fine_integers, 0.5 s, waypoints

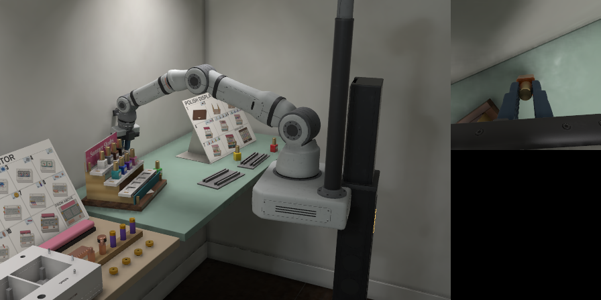R 820 -183 88, 20 -10 -97, -44 -90 0, 17. Camera -242 1734 807, 29 -90 -31, -95 -31 1
81956,-18310,8787,29927,-7001,3376,1697

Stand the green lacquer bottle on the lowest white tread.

73341,-13469,16862,28030,-11656,3155,1120
